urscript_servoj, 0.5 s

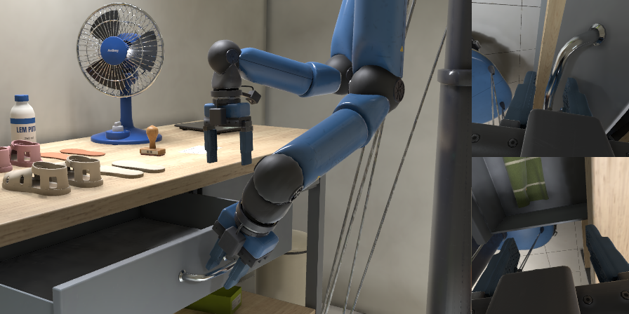R joints -39 9 95 3 -106 -27, 387 49 882, -5 2 -100, 92 -39 -6, 83. L joints 61 -7 81 35 -81 -4, 322 391 746, 46 -34 -82, 76 -32 56, 36. Torso joints 751. Base. Camera 100 1389 1124, 20 -97 -17, -98 -20 1
servoj([-0.6848, 0.1571, 1.6621, 0.0522, -1.8430, -0.4755]) # right
rq_move(31) # right
servoj([1.0630, -0.1234, 1.4205, 0.6081, -1.4210, -0.0641]) # left
rq_move(158) # left
set_torso([0.751])
set_base([0.000, 0.000, 0.0000])

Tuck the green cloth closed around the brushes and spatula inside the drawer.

rq_move(0) # right
rq_move(248) # left
set_base([0.000, 0.000, 0.0004])
